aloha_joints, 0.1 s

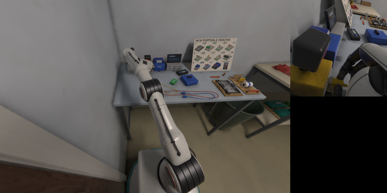R joints -19 58 37 -79 101 97, 870 82 20, 43 -10 -90, -10 -99 6, 0, tips 25 52 154, 26 83 157, 9 64 89, -15 61 79, -31 60 72. Torso joints 346. Base. Camera 21 153 562, 68 -4 -73, -5 -100 0
[-0.334, 1.017, 0.650, -1.372, 1.760, 1.688, 0.00, 0.025, 0.052, 0.154, 0.026, 0.083, 0.157, 0.009, 0.064, 0.089, -0.015, 0.061, 0.079, -0.031, 0.060, 0.072, 0.346, 0.000, 0.000, 0.000]

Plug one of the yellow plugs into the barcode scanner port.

[-0.333, 1.031, 0.623, -1.376, 1.767, 1.676, 0.00, 0.029, 0.072, 0.145, 0.030, 0.061, 0.143, 0.009, 0.064, 0.089, -0.015, 0.062, 0.079, -0.031, 0.060, 0.072, 0.346, 0.000, 0.000, 0.000]
